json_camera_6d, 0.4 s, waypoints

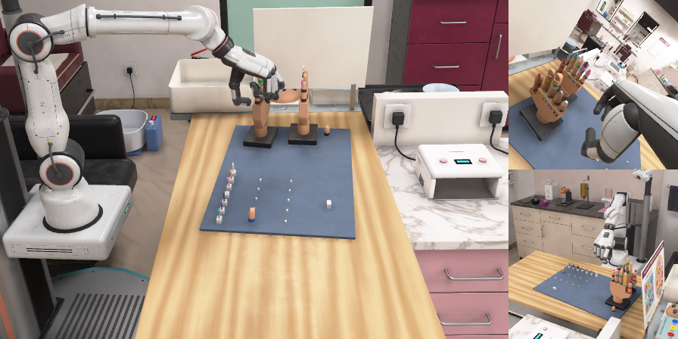R 12 -184 1602, 9 86 51, 99 -13 4, 21, tips 24 37 155, 24 96 156, 9 62 105, -14 57 94, -30 55 84. Base. Camera 823, -2 -86 -50
{"arm": {"position": [0.012, -0.184, 1.602], "rotation": [-0.097, -0.501, 0.860, 0.991, -0.128, 0.037], "gripper": 0.021, "thumb": [0.024, 0.037, 0.155], "index": [0.024, 0.096, 0.156], "middle": [0.009, 0.062, 0.105], "ring": [-0.014, 0.057, 0.094], "little": [-0.030, 0.055, 0.084]}, "base": [0.000, 0.000, 0.000]}

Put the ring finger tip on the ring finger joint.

{"arm": {"position": [0.004, -0.086, 1.496], "rotation": [0.051, -0.506, 0.861, 0.993, -0.070, -0.100], "gripper": 0.021, "thumb": [0.024, 0.037, 0.155], "index": [0.024, 0.096, 0.156], "middle": [0.009, 0.062, 0.105], "ring": [-0.014, 0.057, 0.094], "little": [-0.030, 0.056, 0.084]}, "base": [0.000, 0.000, 0.000]}
